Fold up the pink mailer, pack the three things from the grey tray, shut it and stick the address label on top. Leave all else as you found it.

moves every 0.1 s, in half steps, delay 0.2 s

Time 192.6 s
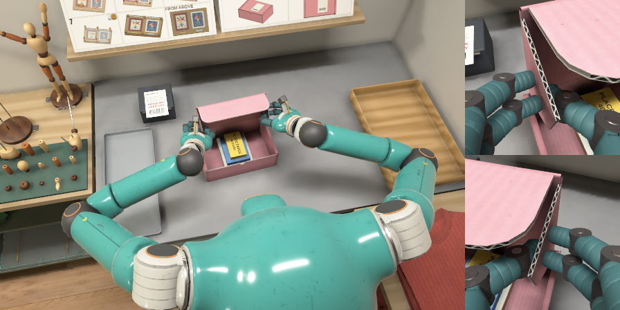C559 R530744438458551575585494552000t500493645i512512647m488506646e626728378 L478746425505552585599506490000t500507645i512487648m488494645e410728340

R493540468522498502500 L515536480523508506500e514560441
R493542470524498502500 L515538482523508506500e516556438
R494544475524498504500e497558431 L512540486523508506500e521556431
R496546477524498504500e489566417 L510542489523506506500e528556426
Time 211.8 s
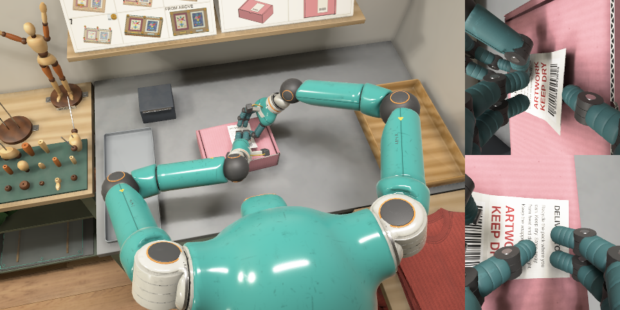C559 R513765439444583504476479595011t500486644i512515646m488514645e605692399 L513761420515565574510574433027t500526645i512481646m488481646e430724361

Rt500508497i500492497m500495499
Rt500506498m500496500 Lt500497500
Rt500494502i500505502m500502503 Lt500497500
Ri500507503
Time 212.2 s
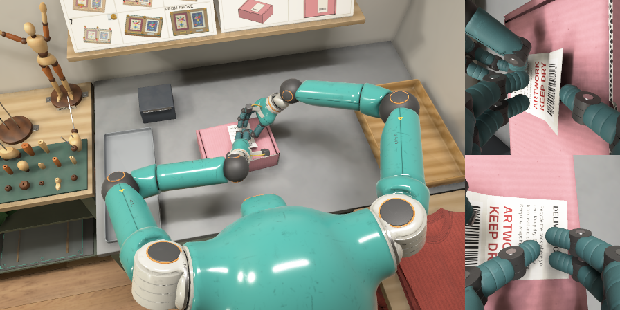C559 R512765439444583504476479595002t500491643i512509644m488512643e605693399 L513761420515565574510574433025t500523645i512481646m488481646e430724361

Rm500504504 L500498502496500499500t500498500
Rt500495502m500504504
R503522494t500495502m500505505
R500502502500500500500t500494502m500506505 L500500502
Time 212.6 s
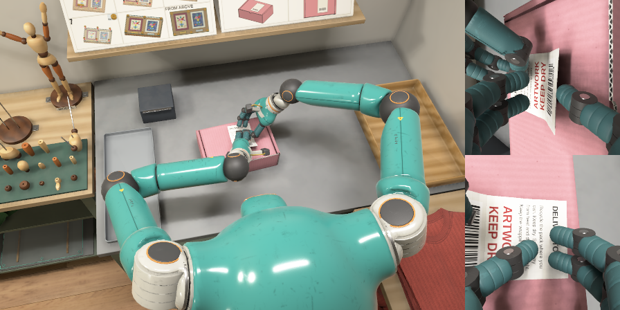C559 R512765439444583504476479595009t500487644i512515647m488512644e605692399 L513760420516566573510572432022t500520645i512481646m488481646e430724361

Rt500494503m500507506
Rt500495502m500508504 L500500502
Rt500496502m500508503 Lt500500501
hold
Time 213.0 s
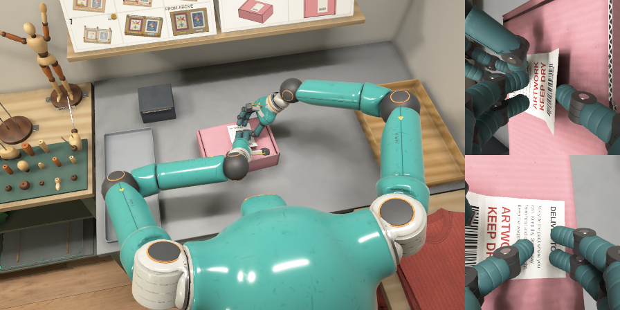C559 R512765439444583505476478595014t500484646i512515647m488513647e605692400 L513760420516567573510572432022t500520645i512481646m488481646e430724362

Rt500497501
Rm500504501
Rm500503500
R501518494496500499500t500498500 L502502498496500499500
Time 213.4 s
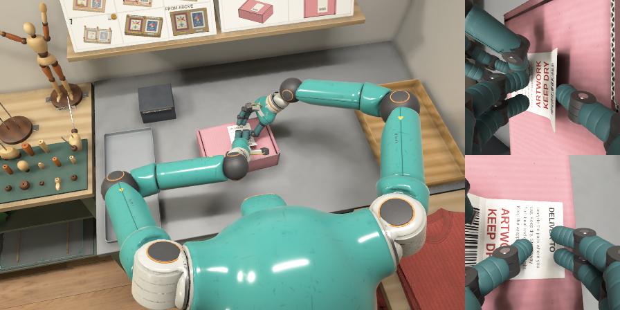C559 R512764439444583505476478595016t500483646i512515647m488517649e605692399 L512760420515566573510573432022t500520646i512481646m488481646e430724361

R504528490m500502500 L502502498492500499500
R504530490496500497500m500501500 L503502496483500495500t500500499
Rm500499500 L501502494475500494500
Rm500497500 L500500490473500494500
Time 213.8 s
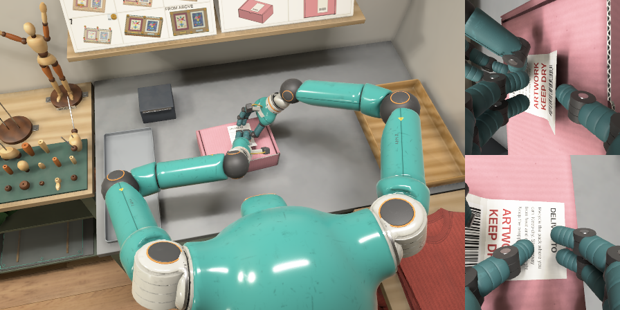C559 R512765439443582505476478595016t500484645i512515647m488520648e605693399 L513760419516569570511570429022t500520646i512481646m488481646e430723362

Rm500496500 L503500484477500494500
Rm500495500 L503498480482500497500
Rt500495502m500494500 L505496481488500498500
Rm500493500 L504494487494500499500
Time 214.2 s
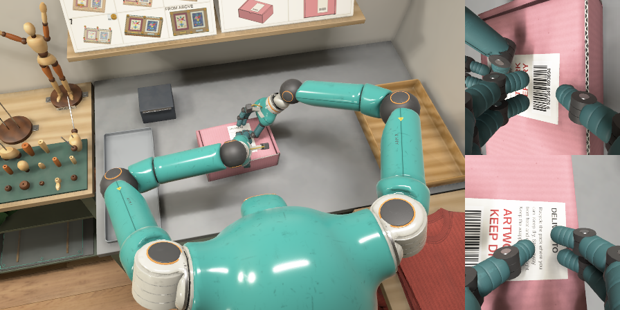C559 R512765439443582505476478595016t500485645i512515647m488520647e605693399 L514761415520580557514555418022t500520645i512481646m488481646e430722362

Rm500492500 L502496490496500499500
Rm500491499
Rt500495503
R504528490494498497500m500490499
